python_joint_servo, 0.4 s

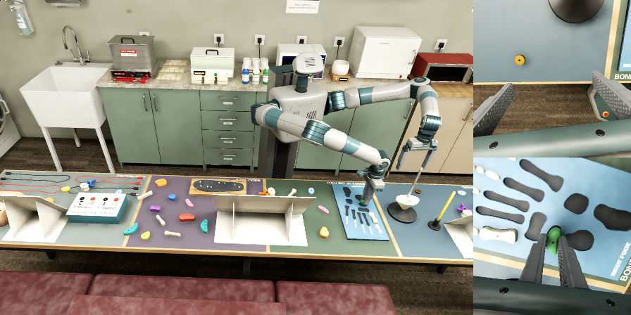R joints 108 -6 -120 78 -63 64 -2, 600 126 46, 0 0 -100, -97 25 0, 19. L joints 125 59 -122 105 106 -85 27, 564 400 166, 0 0 -100, -24 -97 0, 128. Torso joints 586. Base. Camera 1439 -879 1178, -74 28 -61, 34 94 2
right.servo_j([1.892, -0.113, -2.101, 1.357, -1.098, 1.122, -0.040])
right.gripper.move(0.019)
left.servo_j([2.184, 1.025, -2.127, 1.829, 1.856, -1.475, 0.463])
left.gripper.move(0.128)
torso.move(0.586)
base.move(0.000, 0.000, 0.000)

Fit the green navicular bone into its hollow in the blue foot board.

right.servo_j([1.867, -0.119, -2.116, 1.354, -1.117, 1.102, -0.032])
right.gripper.move(0.000)
